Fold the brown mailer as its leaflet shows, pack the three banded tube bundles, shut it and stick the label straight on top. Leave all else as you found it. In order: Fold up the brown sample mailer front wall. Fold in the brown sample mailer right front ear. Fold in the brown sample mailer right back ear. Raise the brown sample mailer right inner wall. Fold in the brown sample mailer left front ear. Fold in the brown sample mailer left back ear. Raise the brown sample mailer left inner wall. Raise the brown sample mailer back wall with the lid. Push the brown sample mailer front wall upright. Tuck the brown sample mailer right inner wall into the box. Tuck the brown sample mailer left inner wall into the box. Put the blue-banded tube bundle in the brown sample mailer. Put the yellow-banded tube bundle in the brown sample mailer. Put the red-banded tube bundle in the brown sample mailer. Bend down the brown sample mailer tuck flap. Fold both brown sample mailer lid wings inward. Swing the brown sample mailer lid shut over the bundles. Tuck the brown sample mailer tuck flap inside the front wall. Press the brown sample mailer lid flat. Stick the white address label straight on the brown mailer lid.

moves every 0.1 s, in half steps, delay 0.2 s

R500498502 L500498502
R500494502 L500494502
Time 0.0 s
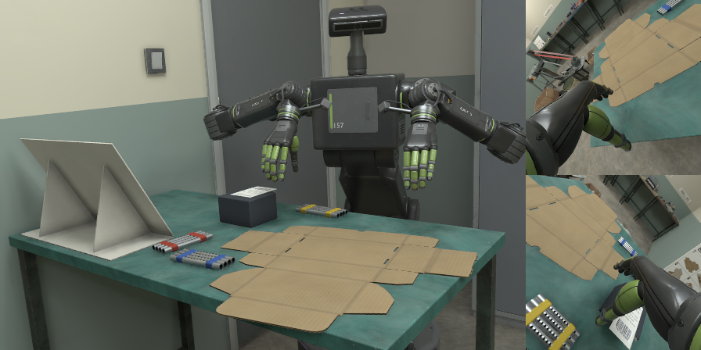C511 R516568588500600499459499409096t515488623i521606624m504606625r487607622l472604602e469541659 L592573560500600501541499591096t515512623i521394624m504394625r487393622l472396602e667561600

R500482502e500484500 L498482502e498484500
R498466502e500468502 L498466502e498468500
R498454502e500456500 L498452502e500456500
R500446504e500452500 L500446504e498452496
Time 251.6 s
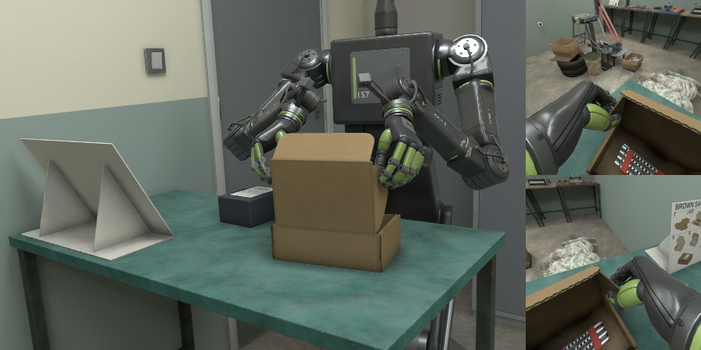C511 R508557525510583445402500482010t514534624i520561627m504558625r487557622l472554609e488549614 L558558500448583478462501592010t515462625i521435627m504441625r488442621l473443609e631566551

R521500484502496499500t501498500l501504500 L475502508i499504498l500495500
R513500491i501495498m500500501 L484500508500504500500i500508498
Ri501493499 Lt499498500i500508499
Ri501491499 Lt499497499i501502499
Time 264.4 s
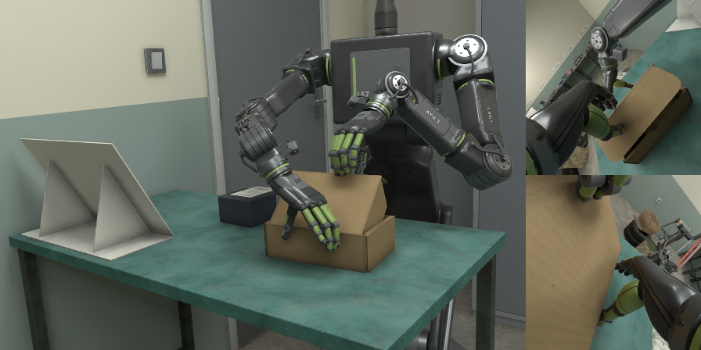C511 R522587503500600500580500440096t515488623i521606624m504606625r487607621l472603603e499533589 L547560528487597479579523557041t515482625i521426625m504426625r488425621l472423610e632566550

L490528485495500503500t500497499
L494532489494500505500t500496499
Rt501500500 L502536499490500507500t500495499
L506536508487500509500t500493500
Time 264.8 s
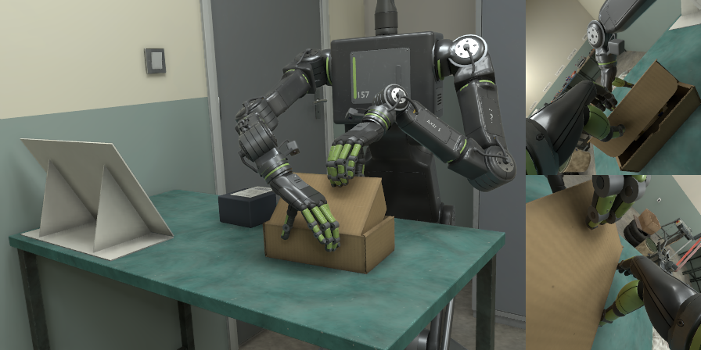C511 R522587503500600500580500440096t514488623i520606624m504606625r487607621l472603603e499533589 L545566525484596476578527556043t515484624i521426625m504426625r488425621l472423610e635567552

Ri501500500 L510534515487500509500t500493500
Rt501500500 L512532519487500509500t500493500
Ri501501500 L511524517487500509500t500493500
L508518516489500506500t500493500
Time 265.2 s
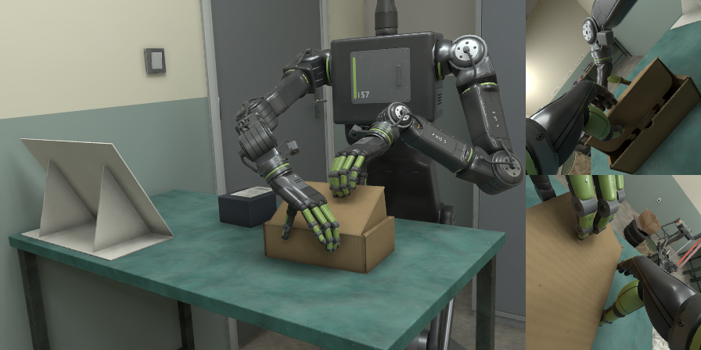C511 R522587503500600500580500440096t515488623i520605624m504606625r487607621l472603603e499533589 L547573526479592468576537553042t515483624i521425625m504426625r488425621l472423610e642571558

L506510511495500503500i500504499
Lt500493499i500506499
Rt501500500 Li500507499
Ri501501500 Lt500492499i500508500
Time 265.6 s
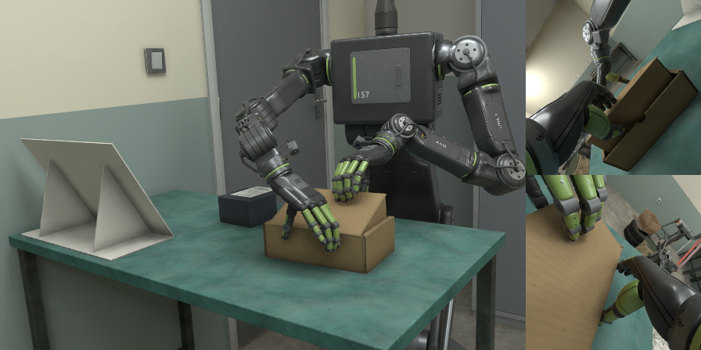C511 R522587503500600500580500440096t515488623i521605624m504606625r487607621l472603603e499533589 L548576528475589462574543551043t515482625i521422626m504425625r488425621l472423610e648574564

Lm500502500
Lt499492499i501509499
Ri501501500 Li501510499
hold
Lt499491498i500511498
Rt500499499
Rt500500499 Li500512498
Ri501501500 Li500512498
Rt500500501 Lt499490499i500513498m501501500
